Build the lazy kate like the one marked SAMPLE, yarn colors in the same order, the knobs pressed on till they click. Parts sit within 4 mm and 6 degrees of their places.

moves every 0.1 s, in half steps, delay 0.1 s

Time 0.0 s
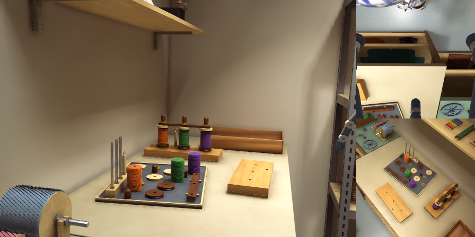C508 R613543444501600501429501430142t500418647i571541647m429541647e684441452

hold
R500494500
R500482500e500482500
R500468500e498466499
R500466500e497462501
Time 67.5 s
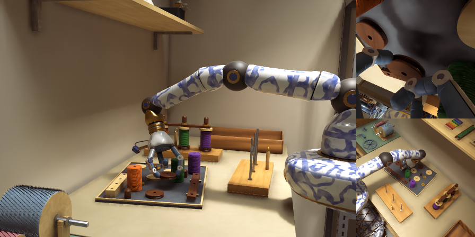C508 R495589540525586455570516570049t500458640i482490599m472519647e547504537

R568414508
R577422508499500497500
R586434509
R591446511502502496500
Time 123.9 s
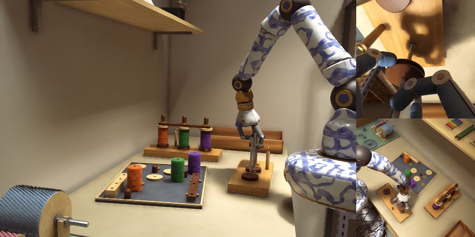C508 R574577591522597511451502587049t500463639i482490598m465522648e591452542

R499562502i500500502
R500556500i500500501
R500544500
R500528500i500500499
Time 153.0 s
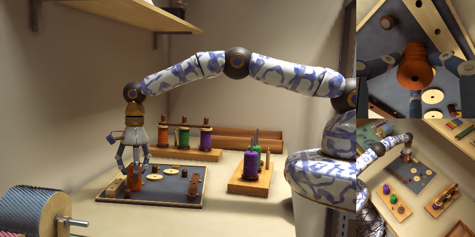C508 R467586529500600500475500597043t500470647i525515647m474515646e544497520

R500496500t500513496i487492494m516491494
R500478500
R505458502m514490494
R527440514i487493495
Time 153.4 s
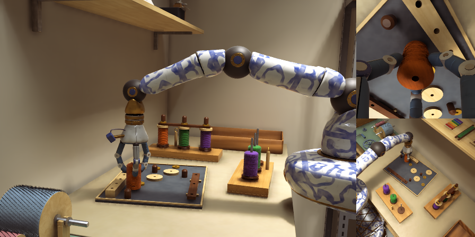C508 R467582529500600500475500597041t500472647i525514646m476515647e545494520

R550434526
R572440540501502498500
R586454548
R593462552499502497500
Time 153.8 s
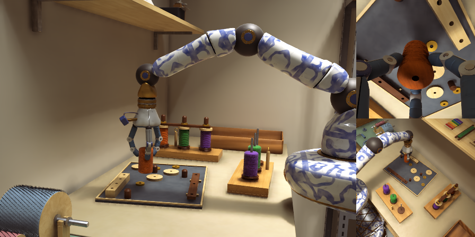C508 R479571535500600500475500597041t500472647i525514646m476514647e552480523

R593464552498504499500
R595462552m516492494
R595462552501502498500
R593464552
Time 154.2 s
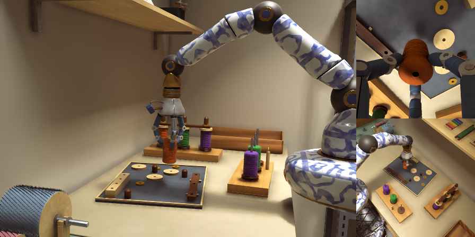C508 R498563546500600500477500597041t500472647i525514646m476514647e566463528

R593464552499502497500e568452514
R593464552499504497500e569458513
R594462554
R593464552501502498500
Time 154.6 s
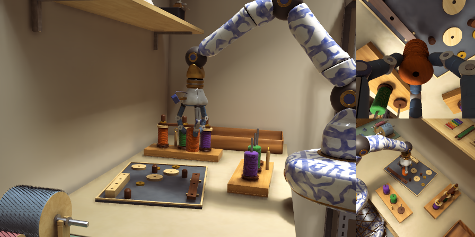C508 R518556557500600500479500598041t500472647i525514646m476514647e580452530

R591464551501502498500
R593464552i487494496m516493494
R593462552499502497500
R590462553499504497500
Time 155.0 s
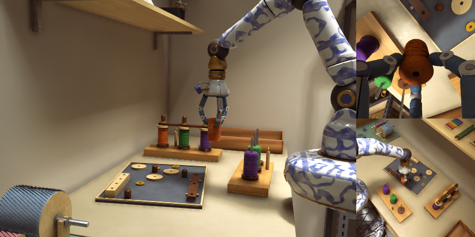C508 R537548568500600500480500598041t500472647i526515646m476515647e594444529

R591464551i485493494
R593464552501502498500
R591462551
R593462552501502498500i486493495m515491493
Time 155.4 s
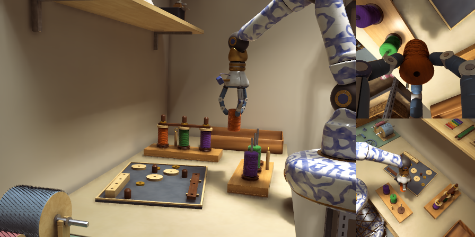C508 R556540578500600500482500598041t500473647i526515647m477515647e605440526

R589468550
R578486545501502498500
R565506537
R543520526
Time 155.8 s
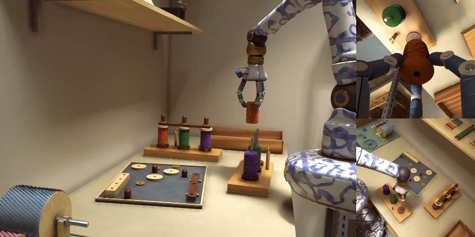C508 R574536588501600500483500599041t500473647i526515647m477515646e612439525

R525520513500502500500
R508512506
R502504501
hold
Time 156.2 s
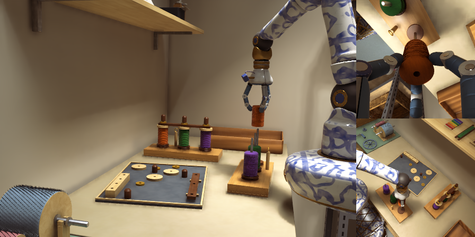C508 R579539591501600500484500599041t500473647i526515647m477515646e612439527

Rt501510496i485494495m516492494
R500500500
R503504499
R504508500499500502500
R504510500
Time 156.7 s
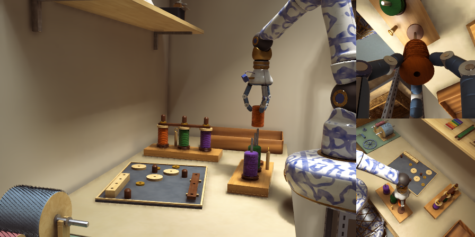C508 R579539591501600500484500599041t500473646i526515647m476515647e612439527

R502512501
R500512500
R500510500
hold
